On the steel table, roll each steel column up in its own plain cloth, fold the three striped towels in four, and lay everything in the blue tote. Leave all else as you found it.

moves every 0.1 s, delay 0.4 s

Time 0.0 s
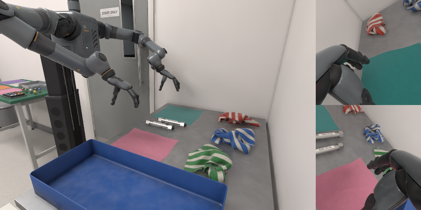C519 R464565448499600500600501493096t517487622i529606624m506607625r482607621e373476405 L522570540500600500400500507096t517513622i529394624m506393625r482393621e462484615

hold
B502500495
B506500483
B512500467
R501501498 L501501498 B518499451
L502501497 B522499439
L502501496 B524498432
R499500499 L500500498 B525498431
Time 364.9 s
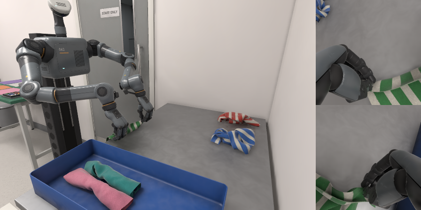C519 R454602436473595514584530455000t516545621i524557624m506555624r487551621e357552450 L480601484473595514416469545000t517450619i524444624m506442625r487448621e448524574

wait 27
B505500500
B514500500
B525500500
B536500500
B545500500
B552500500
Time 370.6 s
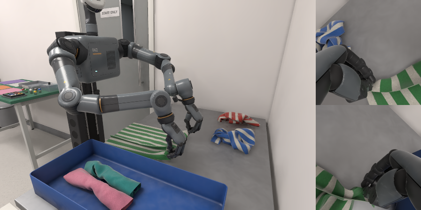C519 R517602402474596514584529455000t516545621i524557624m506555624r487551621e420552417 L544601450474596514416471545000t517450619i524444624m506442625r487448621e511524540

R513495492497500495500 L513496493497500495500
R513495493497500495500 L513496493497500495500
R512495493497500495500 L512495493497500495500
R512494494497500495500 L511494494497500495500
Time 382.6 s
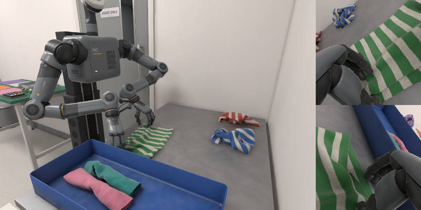C519 R460608423500600500533500406046t516516624i526578625m506578625r485578621e362570442 L483607483501600500406501535042t517483623i526424624m506424625r485424621e507540567

R504483502500486500500t500498500i500502500m500502500r500502500 L506485506500508501500
R503484502500486500500r500501500 L506486506500508501500
R503484501500485500500t501498500i500502500m500502500r500502500 L507486506500507500500
R503484501500485500500i500501500r500501500 L507485506500507500500
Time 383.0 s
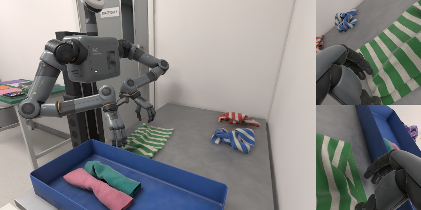C519 R460601423500600500545500411050t516514624i527580625m506580625r484580621e360567438 L484601485501600500408501539044t517483623i526423624m506423625r485423621e509535570

R504485502500487500500 L506487506500507500500
R502491501500492500500 L503492504500505500500
R501497500
hold
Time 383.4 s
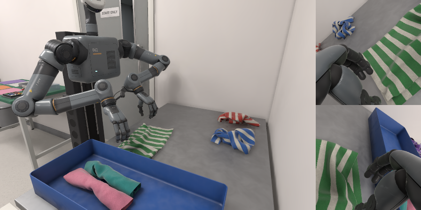C519 R462594424500600500563500423053t516512624i527582625m506582625r484582621e358564433 L487595488500600500413500549044t517483623i526423624m506423625r485423621e511528577

L500500500
hold
hold
hold
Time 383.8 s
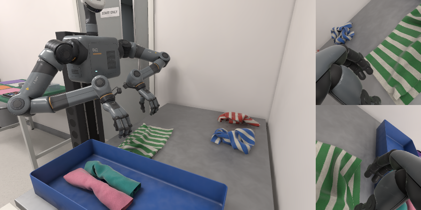C519 R463590424500600500573500432055t517511624i527582625m506583625r484582621e358562430 L488591489500600500417500555044t517483623i526423624m506423625r485423621e511524581

L500501501
hold
L500500500
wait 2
R507507498499497504500 L507506488e502501487
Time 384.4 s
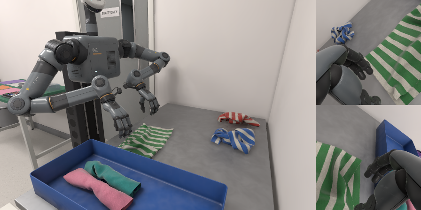C519 R463590424500600500573500431055t517511624i527582625m506583625r484582621e358562430 L488591490500600500416500555044t517483623i526423624m506423625r485423621e511524581

R514515496497494509500 L514513476e504503479
R517519495497493511500 L516516473
R515518496497493511500 L514516476500500499500
R511516499497493510500 L510515481
R507514501497493509500 L506514486499500499500
R505514501498495506500 L504514489
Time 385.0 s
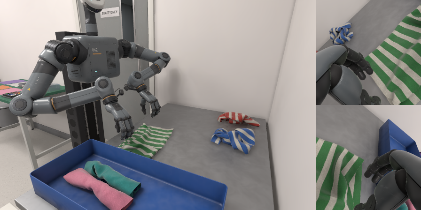C519 R466594423492600497576504435055t517511624i527582625m506583625r484582621e366563426 L492595483500600500416500555044t517483623i526423624m506423625r485423621e513525574

R503514500 L503514491
R502514500e500500499 L502514493
R501513501 L501514495
R501512501 L500514497e498505495
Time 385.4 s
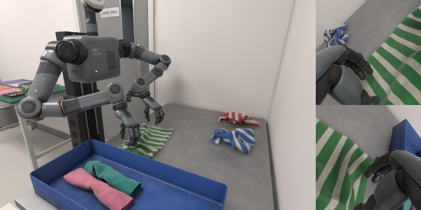C519 R470601422478597491581513443055t517511624i527582625m506583625r484582621e374563423 L496602476502600500416501555044t517483623i526423624m506423625r485423621e512530568

R501511501 L501513498e498504496
R500507501 L501508499e499503498
hold
R500500500 L500500500
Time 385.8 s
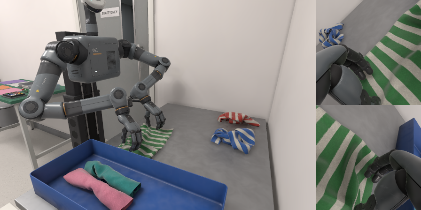C519 R471607422477597490581514444055t517511624i527582625m506583625r484582621e374564423 L497608473502600500416501555044t517483623i526423624m506423625r485423621e511533566

hold
Lt501500501
hold
R499500498
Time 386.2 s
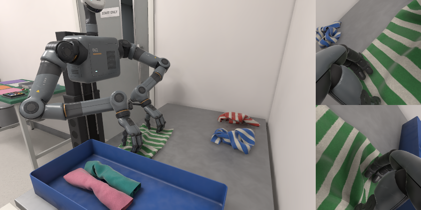C519 R471609422477597490581514444055t517511624i527582625m506583625r484582621e374564423 L497611472502600499416502555044t516483623i526423624m506423625r485423621e511533565

R497500494
R495500491
R495499490
R495500491
R496500492
R497500493
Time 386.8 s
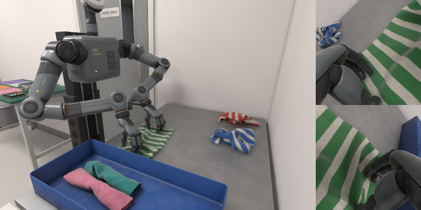C519 R471609421477597490581513444055t517511624i527582625m506583625r484582621e372563423 L498610472501600499416502555044t517483624i526423624m506423625r485423621e511533565

R497500494
R497500495 Lt500501500
R497500495
R498500496
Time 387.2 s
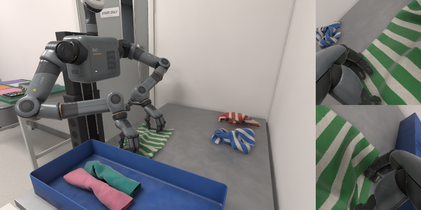C519 R469609417477597491581513444055t517511624i527582625m506583625r484582621e371562422 L498610472501600499416502555044t517483624i526423624m506423625r485423621e511533565

R499500498 Lt501501499
R500498499
R500493500
R500487500
